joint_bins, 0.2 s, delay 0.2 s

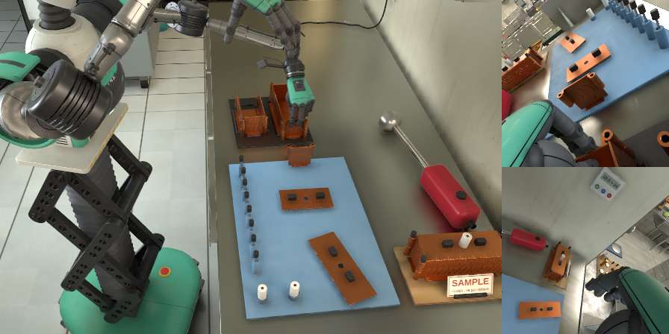R joints 123 34 -73 83 -96 103 -132, 480 -131 578, 0 0 -100, 100 0 0, 96, tips 15 -12 123, 21 106 124, 4 106 125, -13 107 122, -28 104 102. L joints 53 54 -60 64 113 -63 -74, 528 317 67, 1 -10 -100, -41 91 -9, 0, tips 15 -39 124, 24 -52 126, 6 -54 125, -10 -43 56, -22 -42 51. Torso joints 386. Base. Camera 596 -900 990, -12 72 -68, 98 18 1

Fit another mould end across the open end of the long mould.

128 128 128 128 128 128 128 255 128 128 128 128 128 128 128 128 128 128 128 128 128 128 128 129 131 129 133 127 127 132 6 128 129 128 128 125 128 128 126 127 128 128 128 128 128 128 128 128 128 128
